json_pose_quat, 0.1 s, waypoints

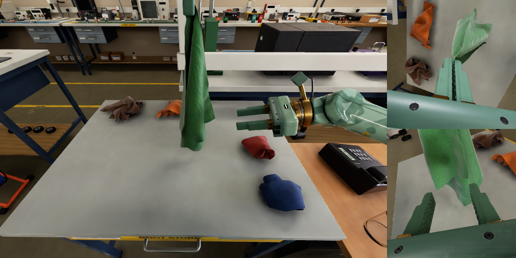R 516 -134 1008, 22 92 -32, 97 -24 -1, 50. L 549 8 1250, 29 0 -96, -96 4 -29, 2. Base. Head 0 43. Camera 197 0 1269, 73 0 -68, 0 -100 0
{"right": {"position": [0.516, -0.134, 1.008], "rotation": [0.363, -0.640, -0.499, -0.458], "gripper": 0.050}, "left": {"position": [0.549, 0.008, 1.250], "rotation": [0.104, -0.684, 0.715, -0.100], "gripper": 0.002}, "base": [0.000, 0.000, 0.000], "head": [0.000, 0.752]}

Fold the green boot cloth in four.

{"right": {"position": [0.551, -0.124, 1.006], "rotation": [0.385, -0.609, -0.548, -0.425]}, "left": {"position": [0.548, 0.008, 1.250], "rotation": [0.104, -0.685, 0.715, -0.100], "gripper": 0.000}, "base": [-0.001, 0.000, 0.000]}
